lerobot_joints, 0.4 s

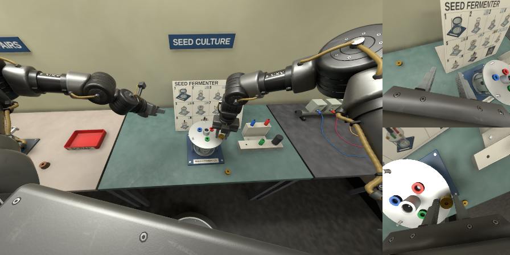R joints 107 1 -127 91 -53 17 0, 532 -58 166, 0 0 -100, -1 -100 0, 35. L joints 107 55 -122 123 -35 -31 -54, 577 280 245, 67 -23 -71, -33 -94 0, 49. Torso joints 795. Base. Camera 126 15 687, 63 13 -76, 20 -98 0
{"right_j1.pos": 107.2, "right_j2.pos": 1.0, "right_j3.pos": -127.3, "right_j4.pos": 90.7, "right_j5.pos": -52.7, "right_j6.pos": 16.6, "right_j7.pos": 0.1, "right_grip.pos": 31, "left_j1.pos": 107.4, "left_j2.pos": 55.0, "left_j3.pos": -121.9, "left_j4.pos": 123.3, "left_j5.pos": -34.8, "left_j6.pos": -31.4, "left_j7.pos": -54.4, "left_grip.pos": 44, "t1.pos": 794.9, "forward.pos": 0.0, "left.pos": 0.0, "turn_left.pos": 0.0}

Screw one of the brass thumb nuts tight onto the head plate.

{"right_j1.pos": 108.1, "right_j2.pos": 0.5, "right_j3.pos": -129.0, "right_j4.pos": 91.3, "right_j5.pos": -50.8, "right_j6.pos": 16.9, "right_j7.pos": -51.8, "right_grip.pos": 31, "left_j1.pos": 107.5, "left_j2.pos": 55.0, "left_j3.pos": -121.9, "left_j4.pos": 123.3, "left_j5.pos": -34.9, "left_j6.pos": -31.4, "left_j7.pos": -54.3, "left_grip.pos": 44, "t1.pos": 794.8, "forward.pos": 0.0, "left.pos": 0.0, "turn_left.pos": 0.0}
